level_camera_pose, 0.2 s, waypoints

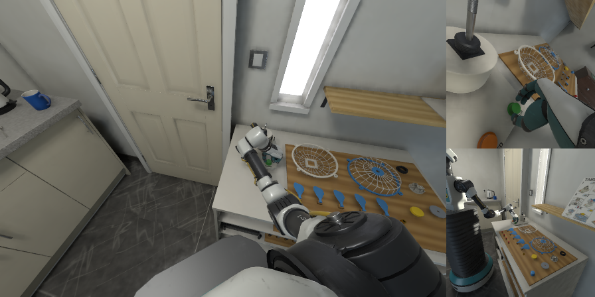R 245 654 509, 0 100 1, 99 0 13, 28, tips 16 25 124, 24 68 125, 6 68 125, -10 41 64, -21 39 57. Base. Head -26 47. Camera 705, 0 74 67, 100 -1 0
R561664377500600501599500513028t500500500i500500500m500500500r500500500l500500500 B500500500 E500500

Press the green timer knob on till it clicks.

R561662377500600500599500513020t499505500i500497500m500497500r500500502l500500502
